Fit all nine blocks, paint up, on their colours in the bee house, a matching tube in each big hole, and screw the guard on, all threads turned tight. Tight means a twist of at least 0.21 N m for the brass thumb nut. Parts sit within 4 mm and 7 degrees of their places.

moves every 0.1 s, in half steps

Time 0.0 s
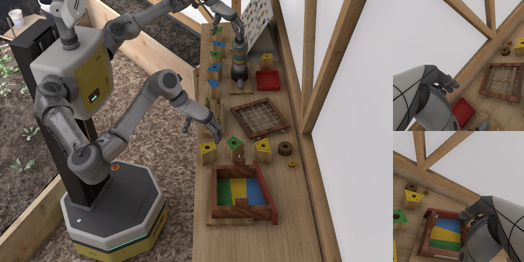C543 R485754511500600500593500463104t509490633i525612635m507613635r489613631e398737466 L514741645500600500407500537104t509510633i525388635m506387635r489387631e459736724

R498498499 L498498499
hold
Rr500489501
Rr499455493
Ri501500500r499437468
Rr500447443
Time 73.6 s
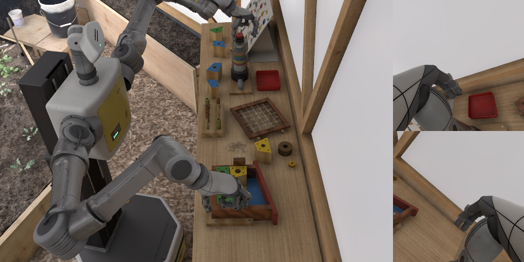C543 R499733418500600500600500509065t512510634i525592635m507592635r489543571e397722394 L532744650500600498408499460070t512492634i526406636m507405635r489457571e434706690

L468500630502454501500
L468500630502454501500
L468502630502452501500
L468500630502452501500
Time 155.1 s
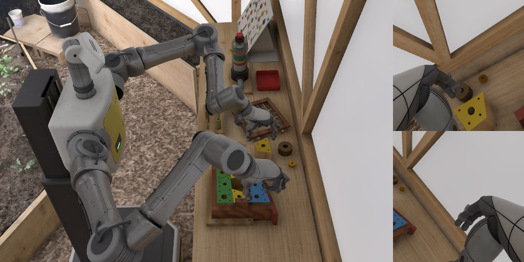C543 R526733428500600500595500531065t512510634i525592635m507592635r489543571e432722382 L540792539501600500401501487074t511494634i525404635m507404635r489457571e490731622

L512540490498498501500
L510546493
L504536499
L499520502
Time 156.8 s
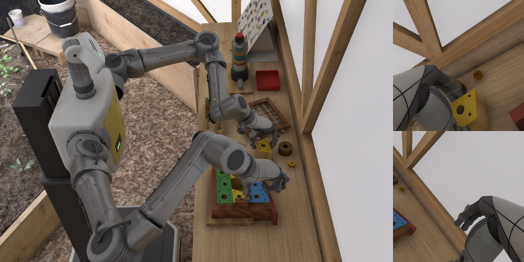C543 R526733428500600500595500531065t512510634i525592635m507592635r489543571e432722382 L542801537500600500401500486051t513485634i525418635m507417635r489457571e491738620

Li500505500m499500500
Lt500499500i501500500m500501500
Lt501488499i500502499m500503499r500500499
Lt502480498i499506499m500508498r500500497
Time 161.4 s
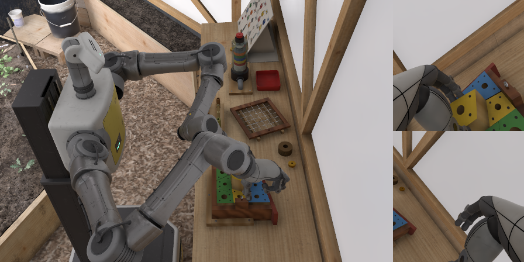C543 R526733428500600500595500531065t512510634i525592635m507592635r489543571e432721382 L515785490501600500400501501048t513484634i526420635m507419635r489453560e496726580

L499542502t501477496e501522496
L499544502t501477496
L498536501t501477496
L498524501t501477496
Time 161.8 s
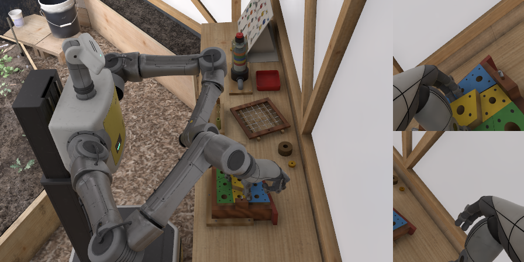C543 R526733428500600500595500531065t512510634i525592635m507592635r489543571e432722382 L515794490501600500400501501048t513484634i526420635m507419635r489453560e497731579

L497512503t501477496m499512497
Lt501477496
L499498502t501477496
Lt501477496
Lt501483498i499508499m500509498
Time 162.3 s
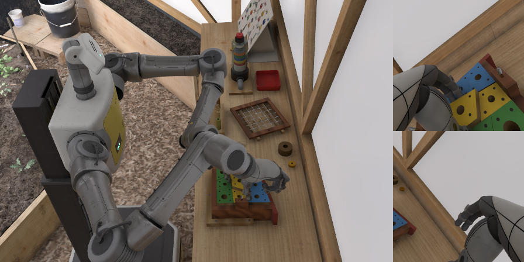C543 R526733428500600500595500531065t512510634i525592635m507592635r489543571e432722382 L515795490501600500400501501048t513484634i526420635m507419636r489453560e497732579

Lt500494500i500503500m500503500
Lt500501500i500499500m500499500
hold
Li500499500
Lt500500499i500499500m500499500
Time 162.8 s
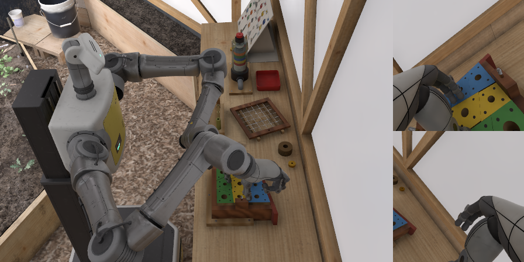C543 R526733428500600500595500531065t512510634i525592635m507592635r489543571e432722382 L515795490501600500400501501051t513485634i526419636m507418636r489453560e497732579

Lt500503500i500494500m500495500r500502504
Li500493500m500494500r500501505
Lt500501501r500501506
Lt500499500r500501506
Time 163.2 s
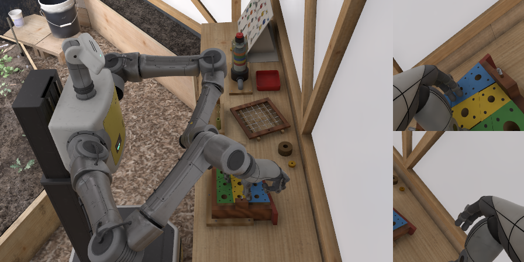C543 R526733428500600500595500531065t512510634i525592635m507592635r489543571e432722382 L515795490501600500400501501059t512488634i526412636m507412636r489455566e497732579

L497494503r500501505
L497474503r500501504
L498454501r500501502
L498444501
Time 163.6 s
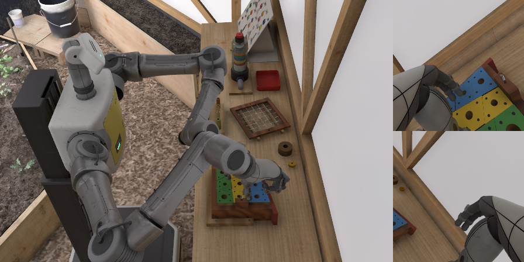C543 R526733428500600500595500531065t512510634i525592635m507592635r489543571e432722382 L515789490501600500400501501058t513486634i526412636m507412636r489456571e497730579

L496450501
L499468502
hold
L499496502
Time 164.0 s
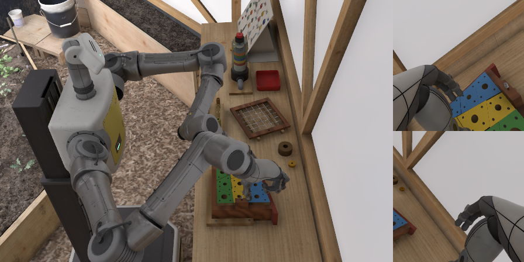C543 R526733428500600500595500531065t512510634i525592635m507592635r489543571e432722382 L515783490501600500400501501058t513486634i526412636m507412636r489457571e496726580

Le499492498
hold
hold
hold
hold
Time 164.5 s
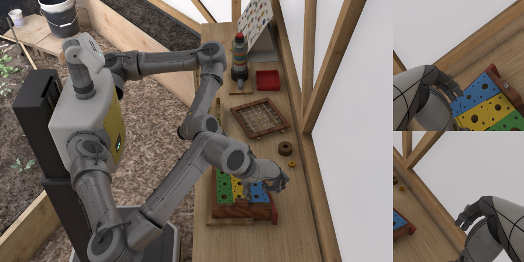C543 R526733428500600500595500531065t512510634i525592635m507592635r489543571e432722382 L515783490501600500400501501058t513486634i526412636m507412636r489457571e496725580

L498484509500502500500t501497500i500504500m500504500
L495472518500508500500t501493500i500507500m500507500
L490474536500520500500t502490500i500510500m500510500
L487486556500532500500t501493500i500503500m500504500
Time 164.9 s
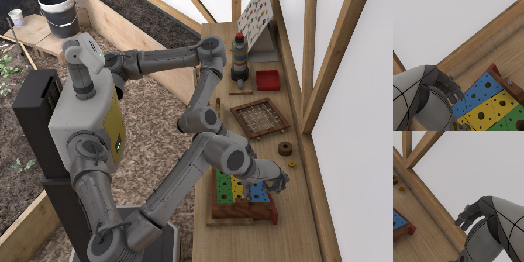C543 R526733428500600501595500531065t512510634i525592635m507592635r489543571e432722382 L514779495501600500401501511042t514479634i526420636m507420636r489457571e496723585

L483494580501544502500t500495499i499503499m500503499
L479494600501556502500t500502500i500502500m500502500
L475494615500566500500t500499500i500505500m500505500e464500666
L472494627500572500500t500498500
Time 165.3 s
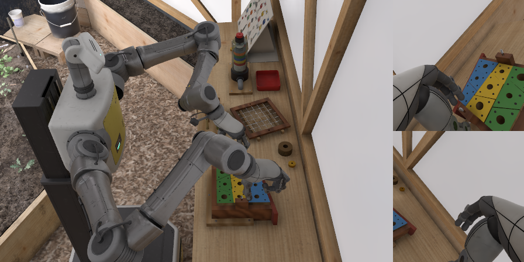C543 R526733428500600501595500531065t512510634i525592635m507592635r489543571e432722382 L510778515502600500413501550037t514477634i526424635m507424635r489457571e492723614

L471494631501574502500
L471496631501576502500t500498500i500502500m500502500
L473498631501576502500t500491498i499505499m500505498r500500498
L473502631501574504500t500499501i500501500m501500500r500500501
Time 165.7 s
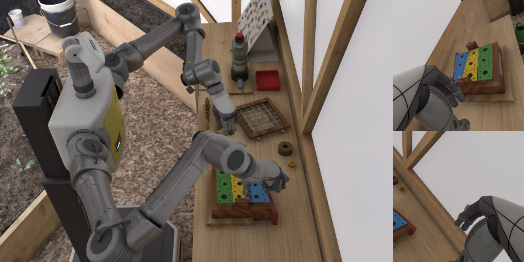C543 R526733428500600501595500531065t512510634i525592635m507592635r489543571e432721382 L504778542501600500452500588027t515471633i525428635m507428634r489457570e474720648

L474504628501572504500t500497500i500501500m500501500r500500501
L475508624501572502500t499503501i500497501m500497501
L475512624501572502500i500498500
L474516626501574502500
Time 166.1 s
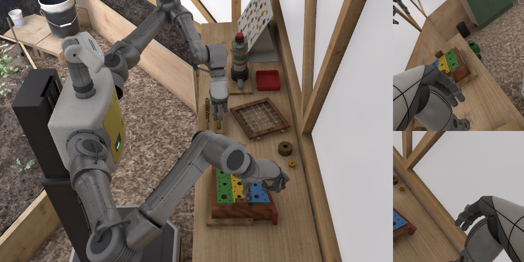C543 R526733428500600501595500531065t512510634i525592635m507592635r489543571e432721382 L498781568501600500501500600031t515473634i525426635m507426635r489457571e455714664

L471518625501574504500
L471520625501574504500
L473522622501574504500e479512514
L475522617503570503500e488506508
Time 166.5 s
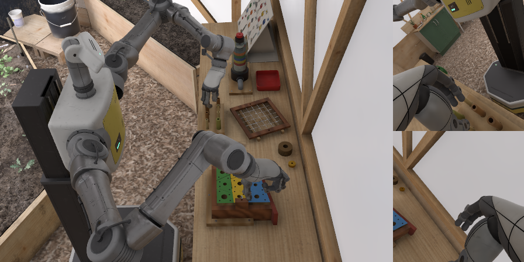C543 R526733429500600500595500531065t512510634i525592635m507592635r489543571e432722382 L493786594501600499551500586032t515473634i525425635m507425635r489457571e446717670

L477518600503560503500
L481514585503550503500
L487512562502538501500
L491508542502526501500
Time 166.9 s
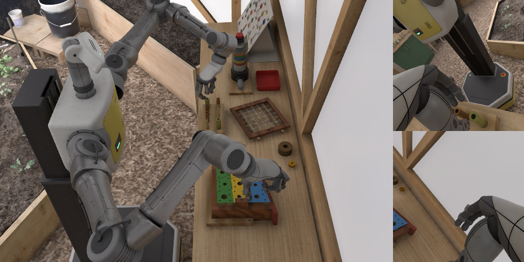C543 R526733429500600500595500531065t512510634i525592635m507592635r489543571e432722382 L489789609501600499576500565032t515473634i525425635m507425635r489457571e443719672

L496502522
L498500507502504501500
L498498501
hold
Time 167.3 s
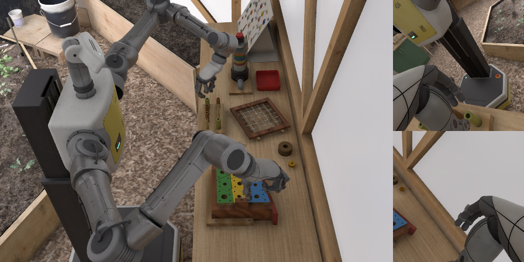C543 R526733428500600500595500531065t512510634i525592635m507592635r489543571e432722382 L489789611500600500578500562032t515473634i525425635m507425635r489457571e443719672

hold
hold
L498500499
hold
hold
L498498499
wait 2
L497520497
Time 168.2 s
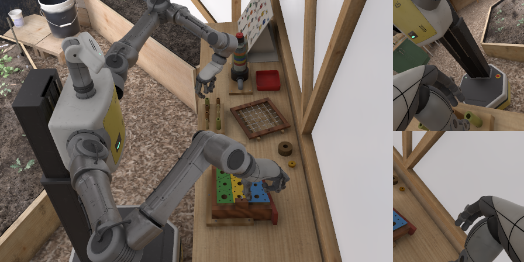C543 R526733428500600500595500531065t512510634i525592635m507592635r489543571e432722382 L489789611500600500578500562032t515473634i525425635m507425635r489457571e443719672

L496538495
L497544497
L500536500
L498520501
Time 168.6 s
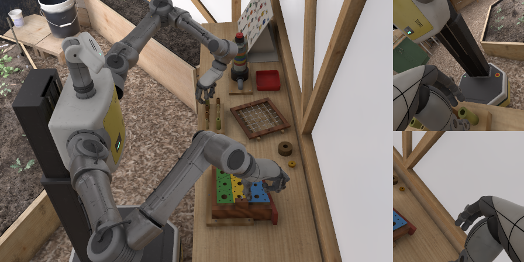C543 R526733428500600500595500531065t512510634i525592635m507592635r489543571e432722382 L489797610499600500578500562032t515473634i525425635m507425635r489457571e445723672

L498506501
hold
hold
Lt500498500i500501500m500502500
Lt501495500i500504500m500505500
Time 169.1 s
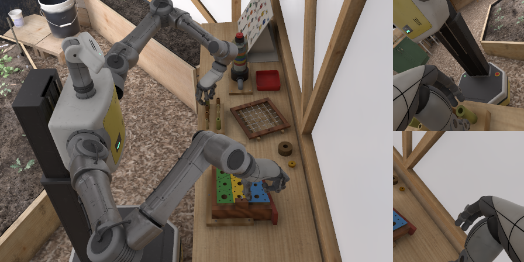C543 R526733428500600500595500531065t512510634i525592635m507592635r489543571e432722382 L489798610500600500578500562030t515472634i525426635m507426635r489457571e445723672

Lm500505500
Lt501496500i500504500m500505500
Lt500497500i500504500m500505500
Lt500497500i500504500m500505500
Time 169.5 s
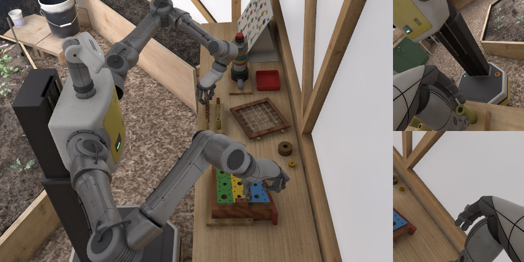C543 R526733428500600500595500531065t512510634i525592635m507592635r489543571e432722382 L489798610500600500578500562019t516467634i525431635m507433635r489457571e445723672

Lt500497500i500504500m500505500
Lt501497500i500504500m500505500
Lt500501500i500504500m500505500
Li500505500m500500499
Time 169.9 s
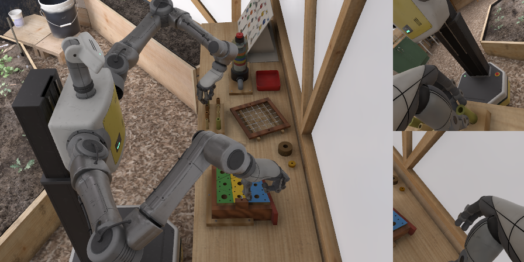C543 R526733428500600500595500531065t512510634i525592635m507592635r489543571e432722382 L489798610500600500578500562014t516467634i526435635m507437636r489457571e445723672

Lt500496499i500501500m500502499
Lt501489497i500500499m500503498r500500498
L498496501t501489498i499500499r500500497
L498476501t501491498i499503499m500504498r500500497
